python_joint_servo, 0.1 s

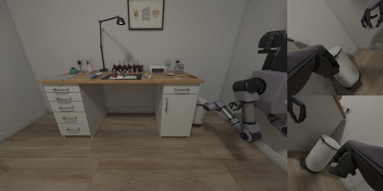R joints -24 -8 139 30 -61 -38, 384 -152 387, 41 24 -88, 76 44 47, 23, tips 15 27 125, 21 54 125, 5 77 126, -11 55 121, -25 30 77. L joints -23 -8 139 30 -62 -38, 384 151 388, 40 -23 -89, -77 44 -46, 0, tips 15 -41 124, 21 -51 125, 5 -50 125, -11 -51 122, -29 -52 109. Torso joints 105. Base. Camera -572 991 982, 92 -10 -37, -11 -99 0
right.servo_j([-0.416, -0.134, 2.425, 0.528, -1.061, -0.664])
right.gripper.move(0.023)
right.move_thumb(0.015, 0.027, 0.125)
right.move_index(0.021, 0.054, 0.125)
right.move_middle(0.005, 0.077, 0.126)
right.move_ring(-0.011, 0.055, 0.121)
right.move_little(-0.025, 0.030, 0.077)
left.servo_j([-0.409, -0.144, 2.427, 0.517, -1.078, -0.662])
left.gripper.move(0.000)
left.move_thumb(0.015, -0.041, 0.124)
left.move_index(0.021, -0.051, 0.125)
left.move_middle(0.005, -0.050, 0.125)
left.move_ring(-0.011, -0.051, 0.122)
left.move_little(-0.029, -0.052, 0.109)
torso.move(0.105)
base.move(0.000, 0.000, 0.000)

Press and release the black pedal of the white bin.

right.servo_j([-0.413, -0.137, 2.436, 0.523, -1.074, -0.658])
right.gripper.move(0.020)
right.move_thumb(0.015, 0.029, 0.125)
right.move_index(0.021, 0.054, 0.126)
right.move_middle(0.005, 0.074, 0.125)
right.move_ring(-0.012, 0.055, 0.122)
left.servo_j([-0.407, -0.148, 2.435, 0.512, -1.089, -0.658])
left.move_thumb(0.016, -0.044, 0.123)
left.move_index(0.021, -0.049, 0.124)
left.move_middle(0.005, -0.049, 0.125)
left.move_ring(-0.012, -0.051, 0.122)
torso.move(0.080)
